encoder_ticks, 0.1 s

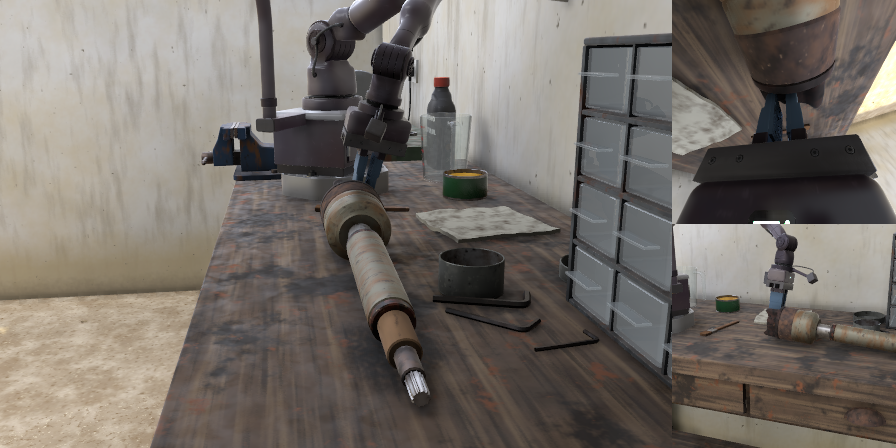R joints 15 62 -53 97 43 52 -23, 224 -353 979, -24 -4 -97, -83 -50 23, 9. Camera 626 -1290 1169, -42 87 -25, 90 43 -2
2223,2757,1445,3149,2536,2644,1788,9

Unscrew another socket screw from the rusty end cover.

2065,2949,1325,3083,2405,2699,1995,0
